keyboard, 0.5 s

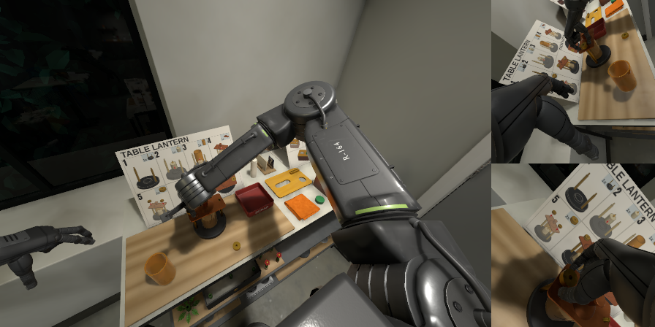R -178 454 311, 0 100 -1, -60 1 80, 18, tips 13 18 105, 13 61 106, 5 36 62, -8 34 55, -18 33 50. L -392 385 138, 0 100 0, -49 0 -87, 81, tips 13 11 103, 20 -89 104, 5 -90 105, -9 -34 55, -18 -33 50. Base. Camera 591, 0 64 77, 100 0 0

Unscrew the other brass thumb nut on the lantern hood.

R> a1 e55 x1 L> a1
